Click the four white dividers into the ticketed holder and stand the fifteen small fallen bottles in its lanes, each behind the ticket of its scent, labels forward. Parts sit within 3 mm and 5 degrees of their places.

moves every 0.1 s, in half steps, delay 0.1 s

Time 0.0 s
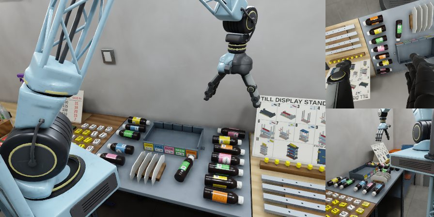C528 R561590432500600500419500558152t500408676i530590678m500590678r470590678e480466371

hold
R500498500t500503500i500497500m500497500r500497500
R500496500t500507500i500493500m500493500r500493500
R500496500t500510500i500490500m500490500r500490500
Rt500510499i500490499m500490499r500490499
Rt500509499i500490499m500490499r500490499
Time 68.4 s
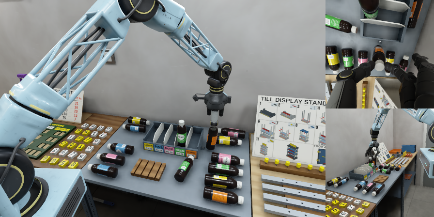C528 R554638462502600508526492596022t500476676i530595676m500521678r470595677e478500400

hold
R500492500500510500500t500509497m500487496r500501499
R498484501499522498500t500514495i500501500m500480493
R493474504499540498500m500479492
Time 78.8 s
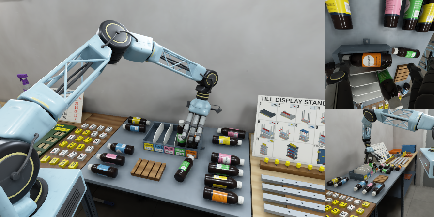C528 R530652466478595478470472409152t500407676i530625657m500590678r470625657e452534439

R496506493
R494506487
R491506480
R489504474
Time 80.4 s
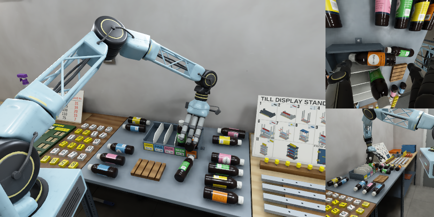C528 R528651460477594476470470409152t500409677i530625657m500590678r470625657e449530439

R501502502
R501508510504502499500
R501518516506504498500
R501526515508504497500
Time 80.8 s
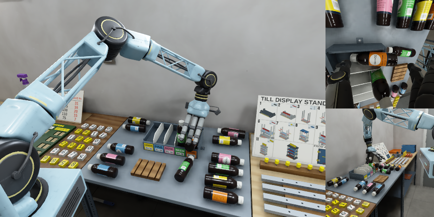C528 R528652461477595478469472409152t500407676i530625657m500590678r470625657e449530439

R501532508508504497500
R498532501
R499530496t500502500m500498500
R499522496t500505500m500495500
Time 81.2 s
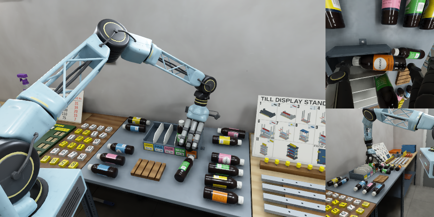C528 R528659463478596482467475409152t500407676i530625657m500590678r470625657e450533440

Rt500508500m500492500
R499504498t500505500m500496500
Rt500505500m500496500
Rt500500501m500499500
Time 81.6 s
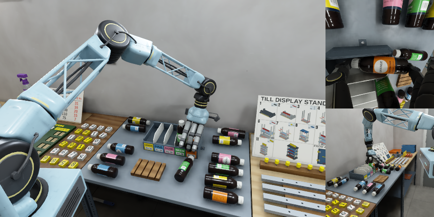C528 R528661463479596483467476409147t500413676i530625657m500583679r470625657e451534440

Rt500506503i500497503m500490503r500497503
Rt500512504i500493506m500481504r500493506
Rt500517505i500493506m500475505r500493506
R499502498i500492506r500492506
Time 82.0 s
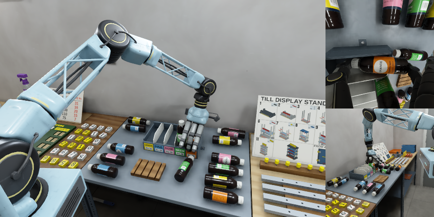C528 R528661463479596483467476409144t500413676i530621660m500581679r470621661e450533440

Rt500517504i500492506m500476504r500492506
R499500498i500492506r500492506
R501488497t500516504i500492505r500492505
R501474497i500492505r500492505
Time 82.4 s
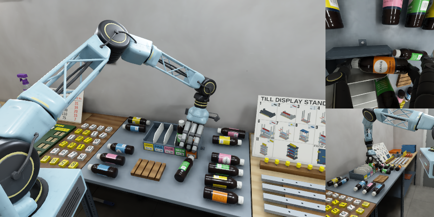C528 R528660463478596483467476409142t500415677i530612667m500580679r470612667e450533440

R502476499i500492505r500492505
R500488500i500492505r500492505
Ri500492504r500493504
hold
